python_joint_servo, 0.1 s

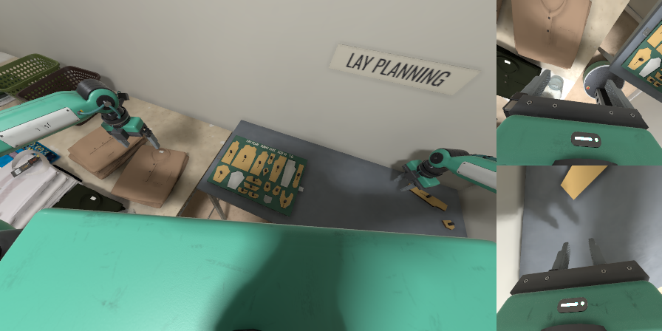R joints 63 76 -97 75 93 -56 75, 483 -662 62, 0 0 -100, -97 -23 0, 37. L joints 69 77 -77 113 -97 85 -144, 485 437 250, 0 0 -100, 0 -100 0, 110. Torso joints 821. Base. Camera 122 4 746, 52 4 -86, 7 -100 0
right.servo_j([1.102, 1.326, -1.695, 1.305, 1.617, -0.979, 1.314])
right.gripper.move(0.037)
left.servo_j([1.196, 1.349, -1.340, 1.974, -1.699, 1.476, -2.519])
left.gripper.move(0.110)
torso.move(0.821)
base.move(0.000, 0.000, 0.000)

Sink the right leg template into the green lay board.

right.servo_j([1.078, 1.327, -1.687, 1.161, 1.712, -0.974, 1.139])
